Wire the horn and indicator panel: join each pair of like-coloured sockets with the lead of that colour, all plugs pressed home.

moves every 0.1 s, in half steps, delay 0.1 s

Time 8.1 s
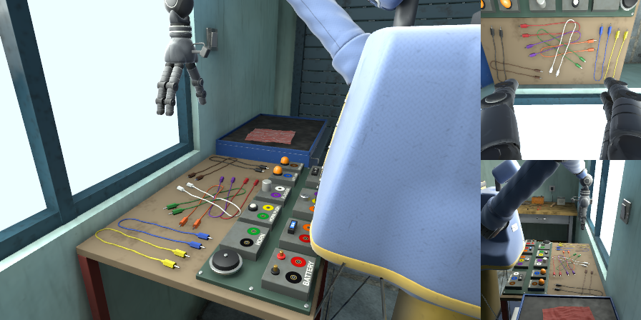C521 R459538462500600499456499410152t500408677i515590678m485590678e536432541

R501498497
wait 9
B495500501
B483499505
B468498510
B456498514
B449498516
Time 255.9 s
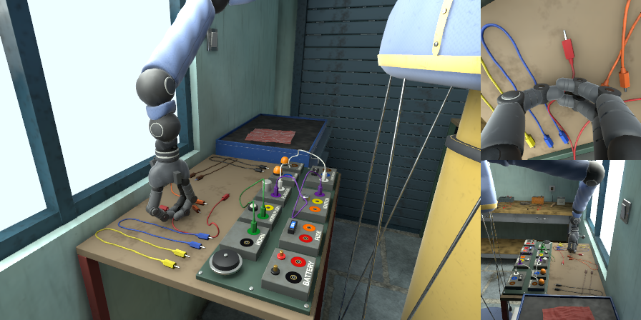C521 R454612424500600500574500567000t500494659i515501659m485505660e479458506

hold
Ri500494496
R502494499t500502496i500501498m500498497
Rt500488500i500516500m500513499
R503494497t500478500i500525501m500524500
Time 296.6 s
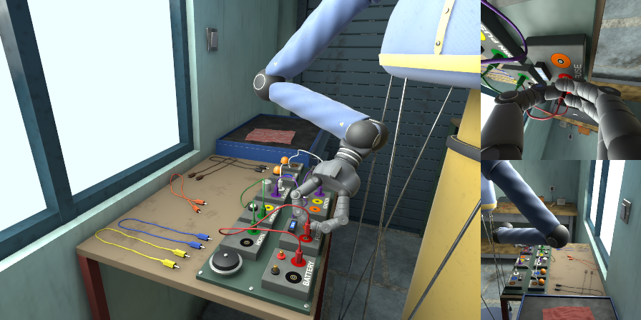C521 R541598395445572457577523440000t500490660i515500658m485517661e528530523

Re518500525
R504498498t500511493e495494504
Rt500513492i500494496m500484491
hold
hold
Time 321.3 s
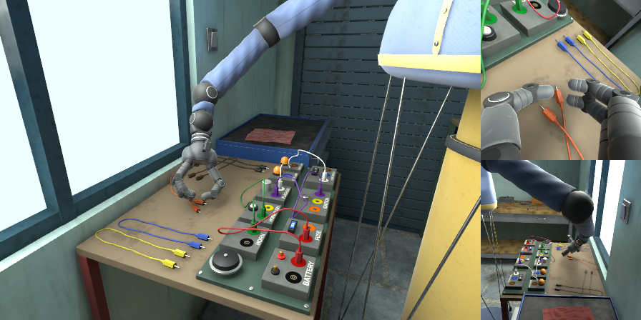C521 R469606437502572430407476473021t500477659i515521660m485521660e529484568

R501504497
hold
R501498497
hold
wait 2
R501502502500502500500
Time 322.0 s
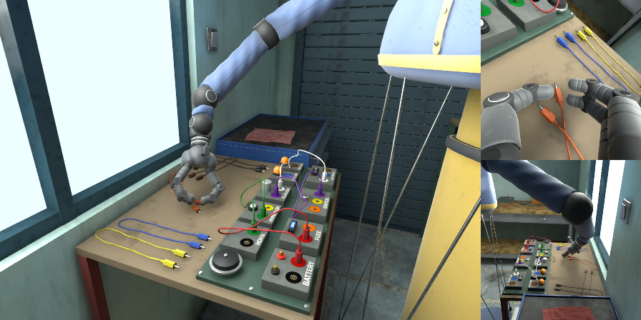C521 R469607437501572431407476474021t500477659i515521660m485521660e528485567

R499510503500504500500
R498514501
R497512497
R497512495
R500510496
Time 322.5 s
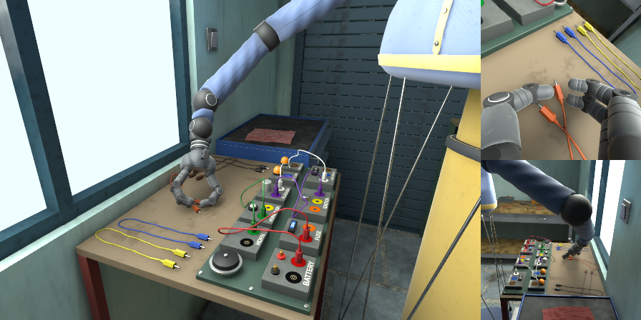C521 R468611437500572431406476475021t500477659i515521660m485521660e528487566

R501504497
hold
hold
Rt500506500i500495500m500495500
hold
Ri500495500m500495500
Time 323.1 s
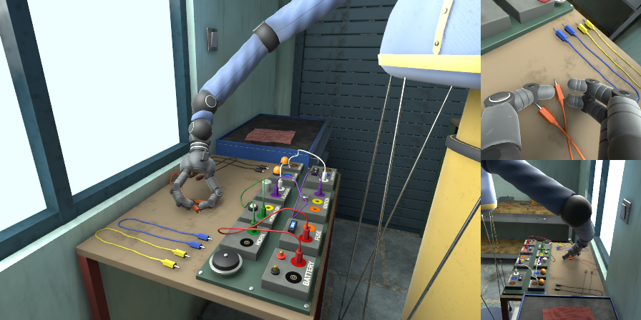C521 R467612437500572431406476475014t500482659i515518660m485518660e528488566

Rt500503500i500495500m500494500
Rt500503500i500495500
Rt500503500i500495500m500494500
Rt500504500i500495500m500494500
Rt500499500i500495500m500499499
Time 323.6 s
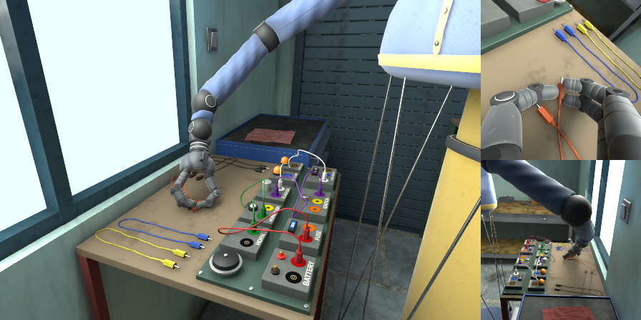C521 R467611437500572431406476475005t500486659i515511660m485515661e528487566

Rt500503497i500498498m500496497
Rt500511492i500493495m500489494
Rt500519487i500486491m500482491
Rt500521486i500486491m500480489
Ri500491495m500478488
